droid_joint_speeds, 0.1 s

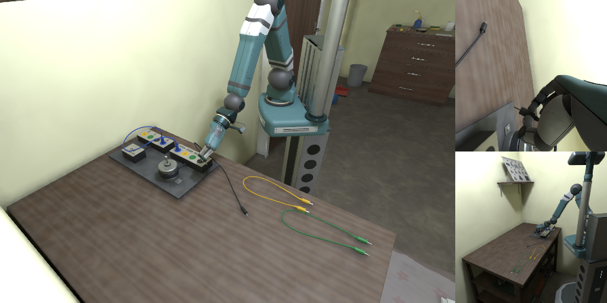R joints -48 19 135 -32 -41, 410 373 106, 58 6 -81, 16 97 19, 3, tips 18 31 107, 19 55 108, 7 44 66. Torso joints 622. Base. Camera 327 1087 667, -2 -80 -60, -100 3 -2

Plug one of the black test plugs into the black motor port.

[0.21, -0.02, 0.22, -0.32, -0.87, 1.00, 0.000, 0.000, 0.000, 0.000, 0.000, 0.000, 0.000, 0.000, 0.000, 0.000, 0.000, 0.000, 0.00]
